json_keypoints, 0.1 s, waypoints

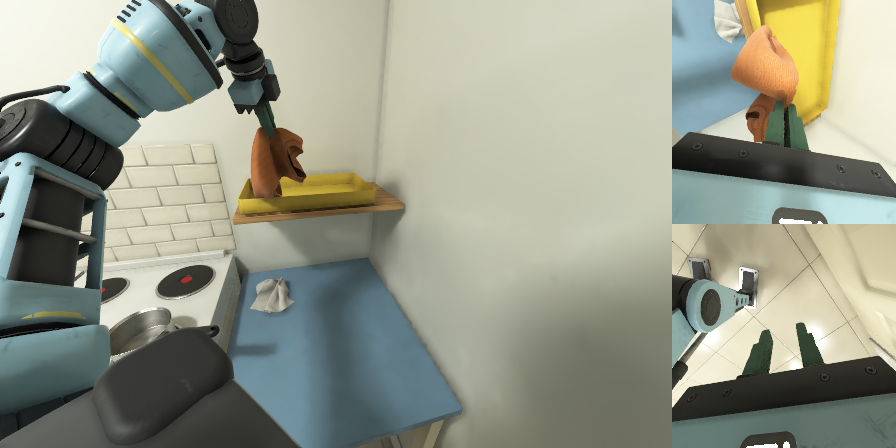R 62 -284 550, 0 0 -100, 35 -94 0, 32. L 460 508 1445, 49 27 -83, 76 32 56, 4. Base. Head 36 26. Camera 87 54 1473, 73 52 -44, 58 -81 0
{"right": {"points": [62.6, -284.0, 670.2, 53.1, -260.1, 550.2, 71.1, -308.7, 550.3]}, "left": {"points": [400.5, 475.6, 1544.3, 468.7, 512.2, 1451.9, 450.6, 504.7, 1438.6]}, "base": [0.0, 0.0, 0.000], "head": [0.621, 0.451]}

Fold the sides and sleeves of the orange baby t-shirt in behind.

{"right": {"points": [63.3, -284.3, 670.2, 53.6, -260.5, 550.1, 72.1, -309.0, 550.2]}, "left": {"points": [400.3, 475.7, 1544.1, 467.5, 512.1, 1451.1, 450.9, 505.3, 1438.9]}, "base": [0.8, 0.3, 0.000], "head": [0.604, 0.457]}
